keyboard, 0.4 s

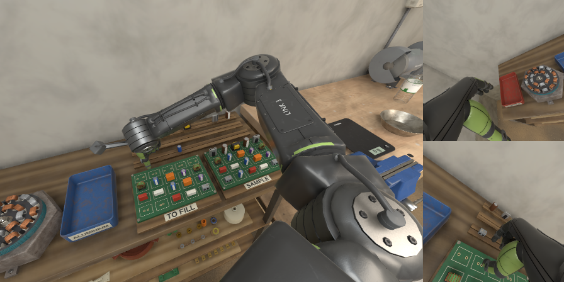R -215 479 416, -2 100 1, -33 -2 94, 23, tips 15 20 124, 15 74 125, 6 43 74, -10 40 66, -21 39 59. L -569 215 0, 0 100 0, 66 0 -75, 96, tips 15 12 123, 21 -106 124, 4 -106 125, -13 -107 122, -28 -104 102. Base. Head -42 43. Camera 545, 0 69 73, 100 0 0

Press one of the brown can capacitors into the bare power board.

R> a42 w78 k1 q2 l1 x1
